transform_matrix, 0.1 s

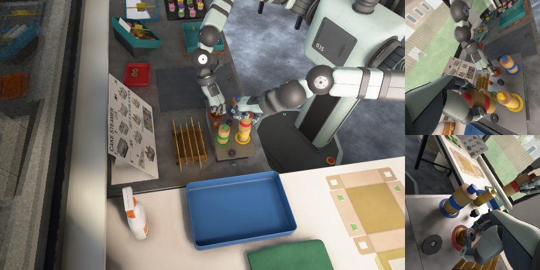R 532 -91 105, 0 -1 -100, 1 100 -1, 11, tips 14 22 91, 15 54 92, 6 38 53, -8 36 47. L 538 64 231, 1 0 -100, -47 88 0, 28, tips 12 -18 104, 21 -59 105, 4 -58 105, -9 -36 47. Base. Camera 968 436 929, -33 -46 -82, -84 54 4
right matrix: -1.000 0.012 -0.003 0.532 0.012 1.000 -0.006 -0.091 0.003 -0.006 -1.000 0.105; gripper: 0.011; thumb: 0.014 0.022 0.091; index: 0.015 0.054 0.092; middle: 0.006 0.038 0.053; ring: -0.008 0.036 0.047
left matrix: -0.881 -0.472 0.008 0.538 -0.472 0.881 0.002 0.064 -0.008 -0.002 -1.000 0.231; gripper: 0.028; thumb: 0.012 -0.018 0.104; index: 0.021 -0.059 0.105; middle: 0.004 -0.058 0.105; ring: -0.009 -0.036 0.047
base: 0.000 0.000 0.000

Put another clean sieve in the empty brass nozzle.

right matrix: -1.000 0.013 -0.003 0.532 0.013 1.000 -0.006 -0.090 0.003 -0.006 -1.000 0.101; gripper: 0.000; thumb: 0.014 0.030 0.087; index: 0.017 0.045 0.088; ring: -0.008 0.037 0.047
left matrix: -0.881 -0.473 0.008 0.538 -0.473 0.881 0.002 0.064 -0.008 -0.002 -1.000 0.231; gripper: 0.013; thumb: 0.015 -0.046 0.095; index: 0.019 -0.043 0.100; middle: 0.004 -0.046 0.100; ring: -0.009 -0.037 0.047
